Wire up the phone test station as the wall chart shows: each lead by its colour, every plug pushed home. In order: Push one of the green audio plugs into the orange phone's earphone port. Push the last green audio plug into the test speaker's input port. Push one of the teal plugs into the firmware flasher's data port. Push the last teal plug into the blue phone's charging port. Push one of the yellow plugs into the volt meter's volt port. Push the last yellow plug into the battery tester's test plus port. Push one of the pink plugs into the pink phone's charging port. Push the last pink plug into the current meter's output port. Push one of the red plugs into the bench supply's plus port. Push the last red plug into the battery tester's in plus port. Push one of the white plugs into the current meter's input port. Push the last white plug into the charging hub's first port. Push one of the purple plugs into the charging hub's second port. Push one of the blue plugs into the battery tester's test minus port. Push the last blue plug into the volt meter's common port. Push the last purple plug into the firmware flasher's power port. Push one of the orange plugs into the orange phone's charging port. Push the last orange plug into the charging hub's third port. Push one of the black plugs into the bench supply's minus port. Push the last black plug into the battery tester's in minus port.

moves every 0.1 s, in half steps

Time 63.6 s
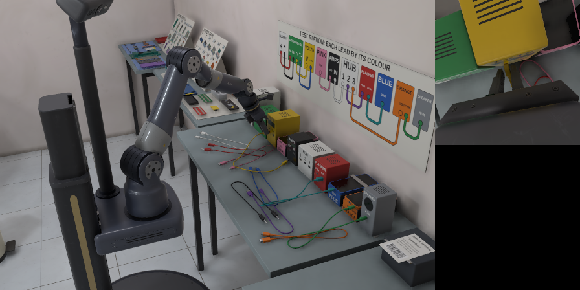C526 R546697675541590514533500406017e470600614

R496474498
R496456486
R498438466500496500500
R508444444501488497500
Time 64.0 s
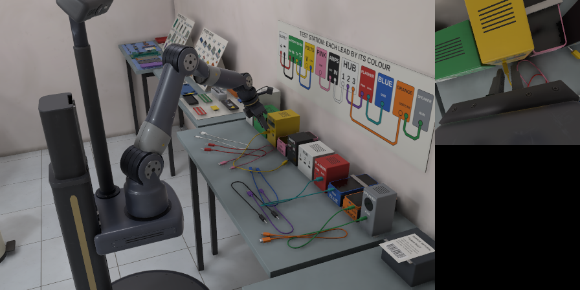C526 R545688672541590515534500406017e467596609

R519468423503476493500
R526490415503468493503
R528498411505464492500
R529500415505462492500
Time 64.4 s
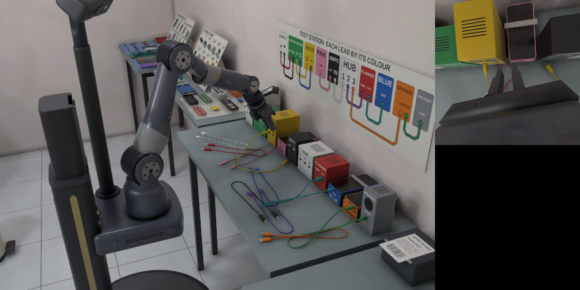C526 R550684655541587526554500416020e465591597

R528500414505460492500
R527502416505462492500
R528508411506464494500
R524524423504472495503
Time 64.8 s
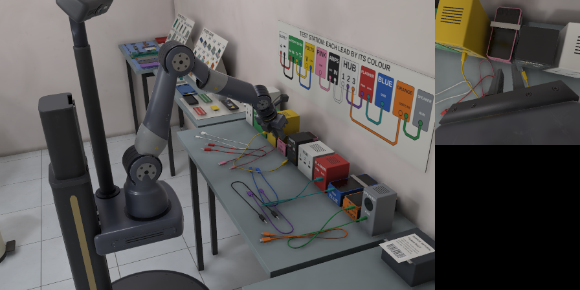C526 R557685636536584541575500434020e468590588

R517548446501484497500
R509554472500494500500
R504542488500498500500
R498524497
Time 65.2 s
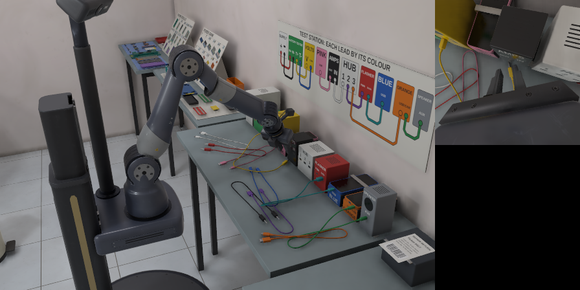C526 R560694629533583545580500440023e475593586

hold
hold
hold
R499510498
